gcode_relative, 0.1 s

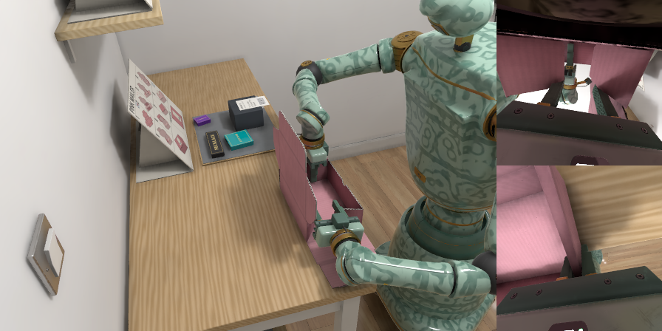R 468 -88 22, 1 1 -100, 1 -100 -1, 10. L 504 102 74, -2 -100 -3, 99 -2 13, 54. Base. Camera 808 839 819, -12 -79 -60, -97 22 -9

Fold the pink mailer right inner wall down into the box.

T1 G91 G1 X0.0 Y0.0 Z0.0 A0.0 B0.0 C0.0 S7.9
T2 G91 G1 X0.0 Y0.0 Z0.0 A0.0 B0.0 C0.0 S54.6
